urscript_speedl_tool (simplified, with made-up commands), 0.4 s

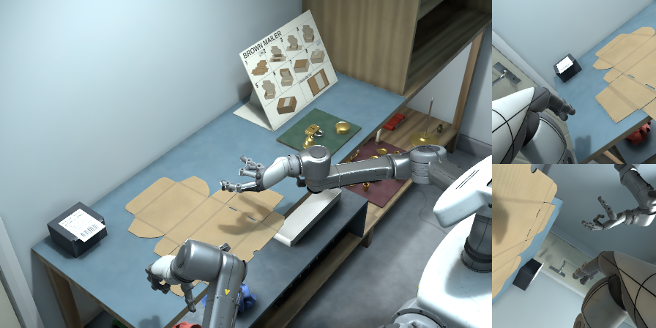R -54 1112 1292, -91 5 41, -41 -5 -91, 104, tips 9 -10 133, 26 112 135, 6 113 135, -11 43 72. L -193 1149 905, 0 100 0, 78 0 -63, 104, tips 9 10 133, 26 -112 135, 6 -113 135, -11 -43 71. Base. Camera 1289, -1 64 77, 100 2 0

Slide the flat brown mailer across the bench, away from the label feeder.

right: speedl(in_tool([0.043, -0.215, 0.147, 1.25, 0.99, 1.49]), a=5)
right: rq_move(0)
right: set_thumb([0.000, 0.000, 0.000])
right: set_index([0.000, 0.000, 0.000])
right: set_middle([0.000, 0.000, 0.000])
right: set_ring([0.000, 0.000, 0.000])
left: speedl(in_tool([0.000, 0.000, 0.000, 0.00, 0.00, 0.00]), a=5)
left: rq_move(0)
left: set_thumb([0.000, 0.000, 0.000])
left: set_index([0.000, 0.000, 0.000])
left: set_middle([0.000, 0.000, 0.000])
left: set_ring([0.000, 0.000, 0.000])
set_base([0.000, 0.000, 0.000])
